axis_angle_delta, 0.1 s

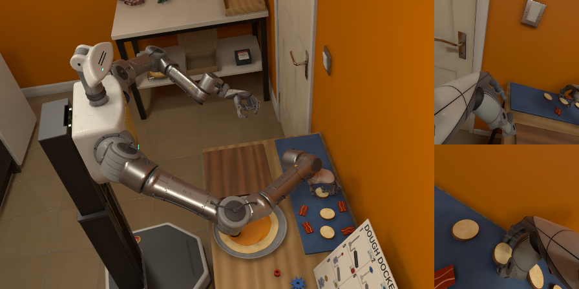R 773 -260 27, 1 0 -100, 98 -22 1, 48, tips 13 17 134, 26 81 135, 7 82 136, -11 44 70. L 612 147 133, 16 -75 -64, -98 -21 0, 17, tips 16 -27 123, 18 -74 124, 7 -47 80, -11 -43 71. Base. Camera 295 -1196 1330, 8 71 -70, 97 -22 -12

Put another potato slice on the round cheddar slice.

right position: -3.0 0.1 0.0; gripper: 3.3; thumb: 0.1 0.6 0.0; index: 0.0 -0.2 0.0; middle: 0.0 -0.2 -0.1; ring: 0.0 0.0 -0.2
left position: -0.1 0.0 0.0; rotation: 0.68 -0.73 0.07 0.1; gripper: 1.7; thumb: 0.0 0.0 0.0; index: -0.1 0.0 0.0; middle: -0.1 0.0 0.0; ring: 0.0 0.0 0.0
base: 0.0 0.0 0.0
